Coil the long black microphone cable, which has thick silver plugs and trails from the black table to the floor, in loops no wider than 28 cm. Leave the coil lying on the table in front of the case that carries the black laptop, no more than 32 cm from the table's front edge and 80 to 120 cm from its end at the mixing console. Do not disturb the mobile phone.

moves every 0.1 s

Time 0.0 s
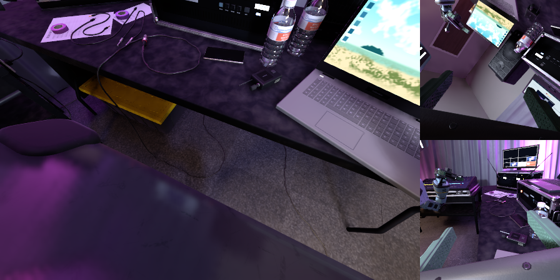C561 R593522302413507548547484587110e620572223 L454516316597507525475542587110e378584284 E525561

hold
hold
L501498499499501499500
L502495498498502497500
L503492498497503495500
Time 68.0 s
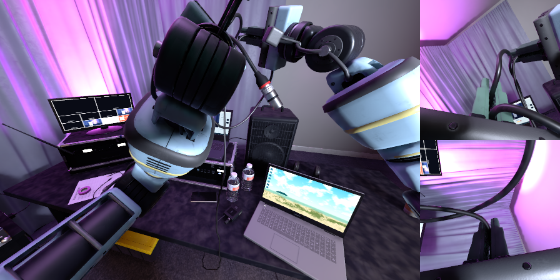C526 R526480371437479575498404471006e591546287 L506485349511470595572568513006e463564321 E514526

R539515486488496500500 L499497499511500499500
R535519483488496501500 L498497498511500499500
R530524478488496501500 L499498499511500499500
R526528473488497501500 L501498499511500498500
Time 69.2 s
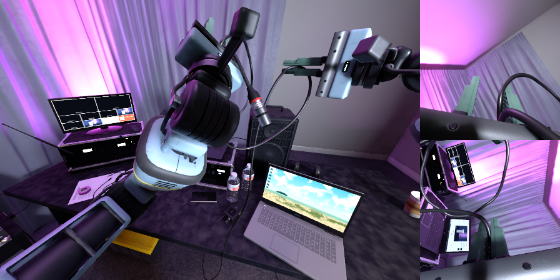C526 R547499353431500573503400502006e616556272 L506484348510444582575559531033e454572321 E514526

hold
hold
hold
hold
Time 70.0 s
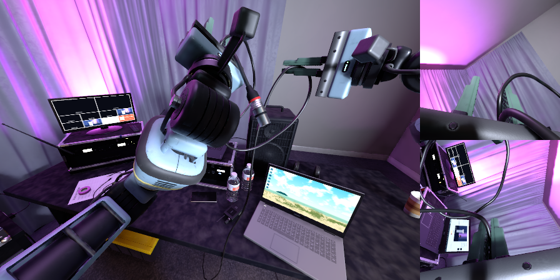C526 R547499353431500573503400502006e616556272 L506484348510444582575559531033e454572321 E514526

hold
hold
hold
hold
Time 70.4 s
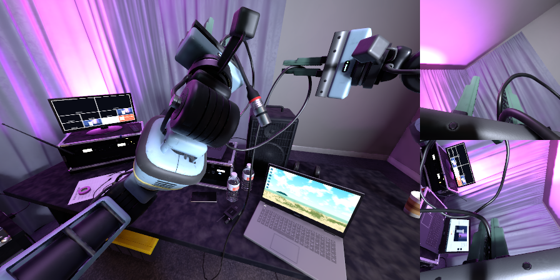C526 R547499353431500573503400502006e616556272 L506484348510444582575559531033e454572321 E514526

hold
L500500500500500500467
hold
hold
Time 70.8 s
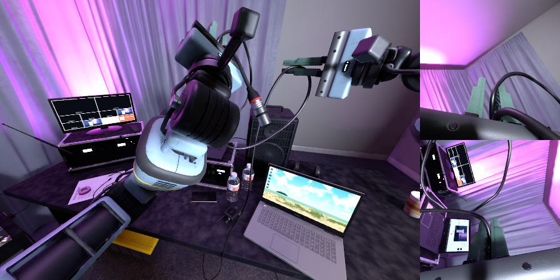C526 R547499353431500573503400502006e616556272 L506484348510444582575559531009e454572321 E514526

hold
hold
hold
R505502500496501500500
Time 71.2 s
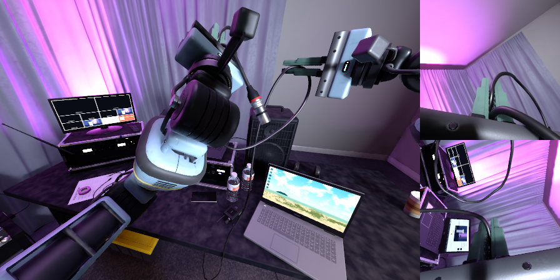C526 R547499353431500573503400503006e616556272 L506484348510444582575559531006e454572321 E514526

R515507500488502501500
R523511500481502502500
R526513500479503503500
R525512501479503503500 L501499500500502500500
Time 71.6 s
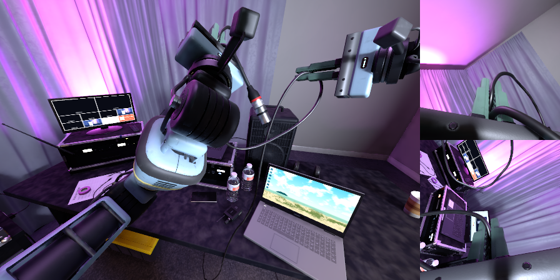C526 R557504354434518573508405530006e619552269 L506484348510444582575559530006e453572321 E514526

R520511503479504503500 L501499500500508500500
R516508505479505503500 L502500500500514500500
R511506507480507503500 L502500499500516500500
R508505509480507504500 L503499499500516500500
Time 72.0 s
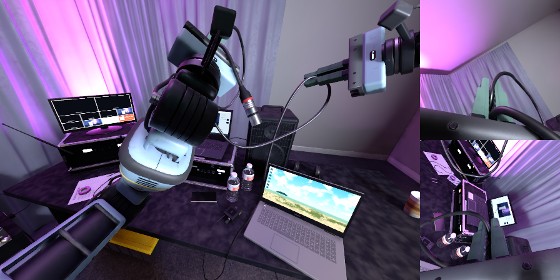C526 R564508356439537570516419557006e619545269 L507483347526444579580559515006e449574321 E514526

R508505510480507504500 L503500499500516500500
R508504508484506504500 L503500498501516500500
R504502504492504502500 L502500498501516500500
L502500498500514501500
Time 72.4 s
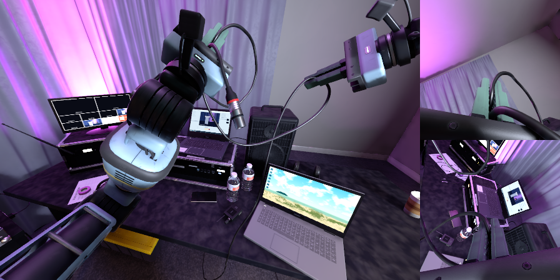C526 R566509359442547566525433570006e615539271 L508484347544444570581558495006e442577321 E514526

hold
R500500499500500500500
L501499500500500500500
hold
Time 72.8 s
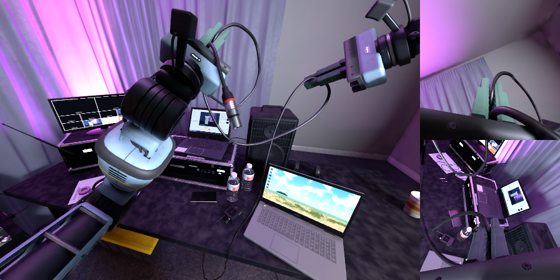C526 R566509359442547566525433570006e615539271 L509483347547445568580559492006e440577321 E514526

hold
R500499500
L500500500
R499500504501499500500 L500501499
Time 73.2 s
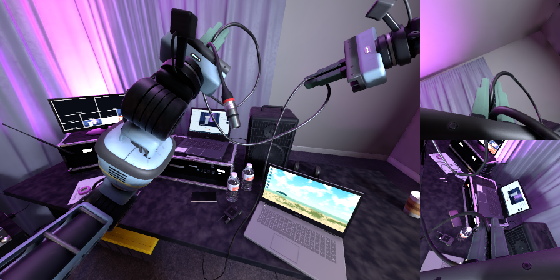C526 R566509359442547566525432569006e615539272 L509483346547444568580559492006e440577321 E514526

R495502520506499499500 L499505495
R490503536510498499500 L499510491
R481497539511498498500 L498512490
R474489534510499497500 L498511489e497508497
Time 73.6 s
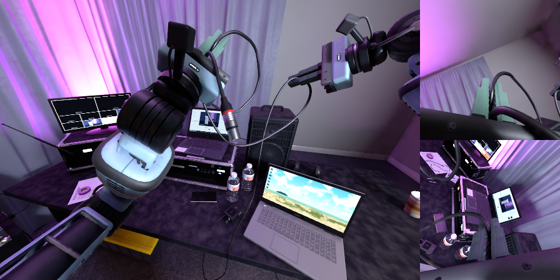C526 R560509373441540570521423561006e608539277 L508488342547445568580559492006e439580320 E514526

R470482529509500496500 L498510488e497507497
R467480526509500496500 L499510489e498508497
R466480522509499494500 L499506494e499505499
R465479515508499493500 Le499501500
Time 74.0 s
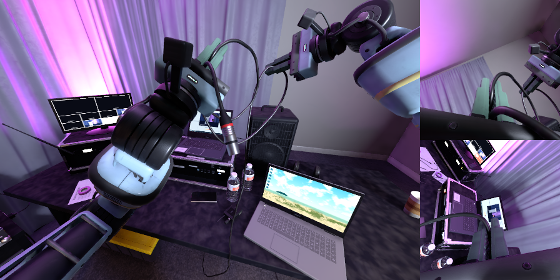C526 R546501384443535574513415551006e592530283 L508491339547445568580559492006e439583319 E514526

R463477506508499491500
R462475498509498490500
R462476495508498489500
R462476494508498489500 L501499502
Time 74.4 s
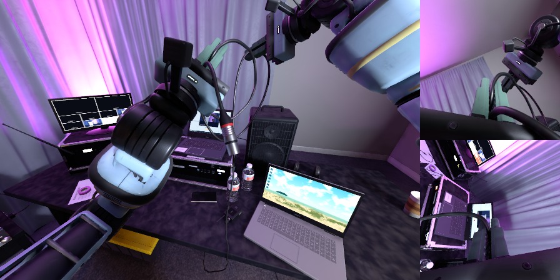C525 R529490384446535577497408540006e579521284 L508491339547444568580559492006e439583319 E514526

R465475490507499490500 L501492508
R470475485505499491500 L502486514
R477474476502500491500 L502483516
R483475469500501491500 L502485515500499500500
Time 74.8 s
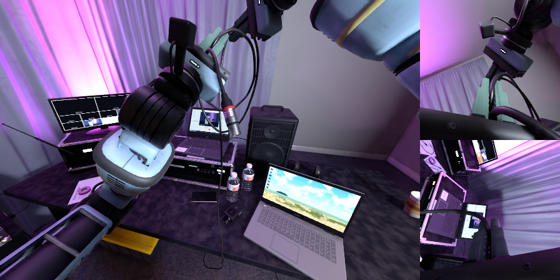C526 R517479376452538579483408534006e569511281 L508485345547444568580559492006e439578321 E514526

R486475466500501492500 L500491509500493500500
R487477468499501493500 L499497504500487500500
R492486481 L498500502500484500500
L497500502500483500500
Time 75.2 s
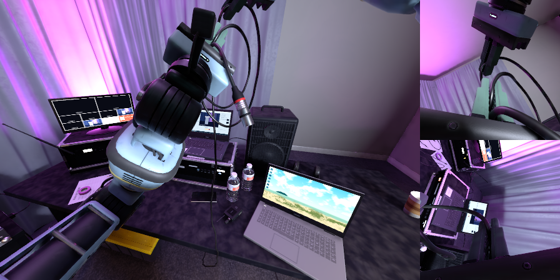C525 R513471365456542579477409535006e566503276 L507483347533444576580559508006e445576322 E514526

L498501503499484500500
L498500502499484499500e515492501
L497500500500484500500
L496499499500486500500
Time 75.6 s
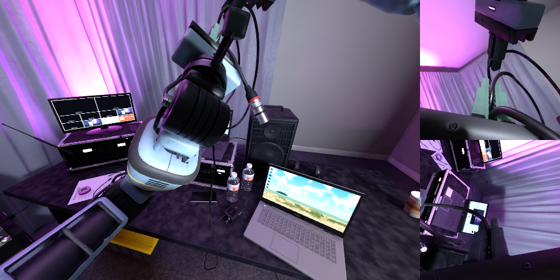C526 R513471365456542579477409536006e566503276 L506484348514444582576559527006e451573321 E514526

L498499500500492500500
L500500500500497500500
hold
L499500500
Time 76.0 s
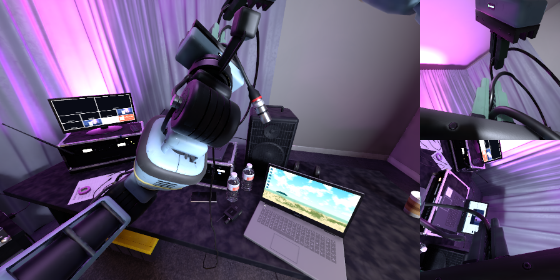C526 R513471365456542579477409536006e566503276 L506483348510444582575559531006e454572321 E514526

hold
L500500500
hold
hold
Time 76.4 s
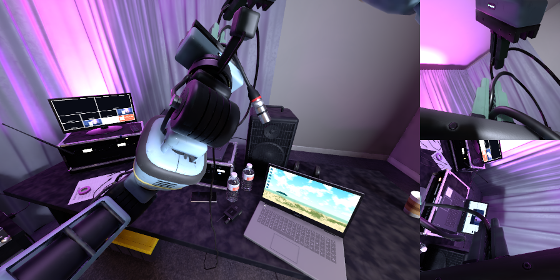C526 R513471365456542579477409536006e566503276 L506483348510444582575559531006e453572321 E514526

hold
hold
hold
R518505499 L500499500502500500500
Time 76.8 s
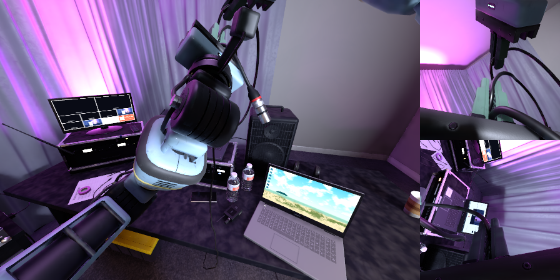C526 R513471365455542579477409535006e566503276 L506483348510444582575559531006e454572321 E514526

R535510498 L500499499505500499500
R543512492e544518505 L502500499506500499500
R540509484 L502499499506500500500
R535508478500500499500 L499498498506500500500
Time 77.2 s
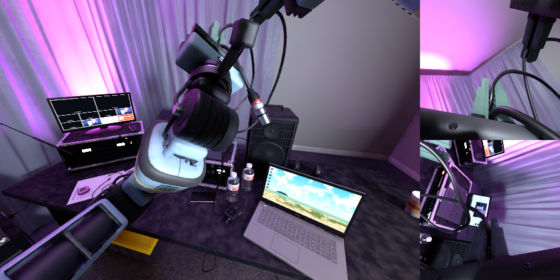C526 R530475359456542579477409535006e584509276 L506482346509437577575555536006e451573321 E514526

R530504472 L498495497506500499500e493500498
R526506467 L499499499505500499500e493502497
R521505463 L500499500505500499500
R517507462 L501502501
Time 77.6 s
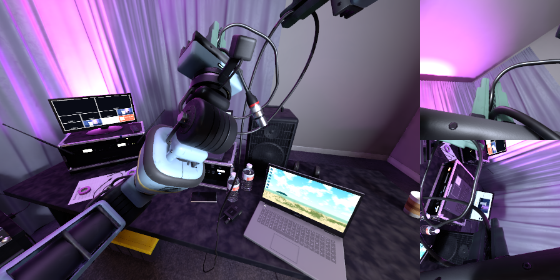C525 R541479345456542579477409535006e601515272 L506483347509431572576551540006e449575321 E514526

R514504463
R508502476e513506494
R502501492e503505500
hold
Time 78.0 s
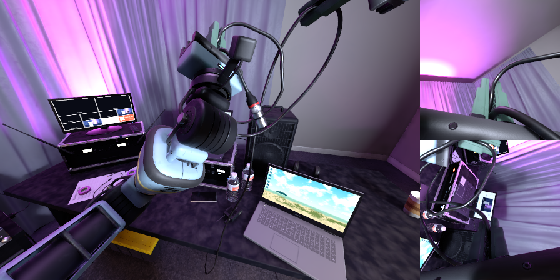C525 R544480337456542579477409535006e608518269 L506483347509431572576551540006e449576321 E514526

R499499501
hold
hold
R500498499
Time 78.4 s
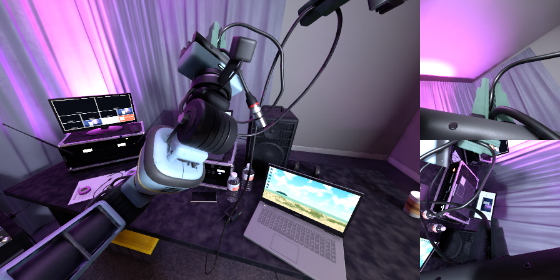C525 R544480337456543579476410536006e608517269 L506483347509431572576551540006e449576321 E514526

R500499499 L499499500
R500499499
hold
L500499500
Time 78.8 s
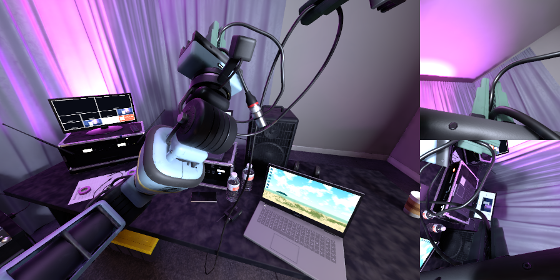C526 R544479337456543579476410536006e608517269 L506483347509431572576551540006e449575321 E514526

hold
hold
hold
hold
R490500501 L500500500501499500522
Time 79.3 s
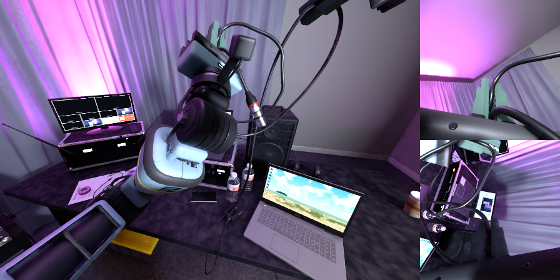C526 R544479337456543579476410536006e608517269 L506482347509431572576551540006e449575321 E514526

R482500501
R486500501 L499500500500500500500
hold
hold
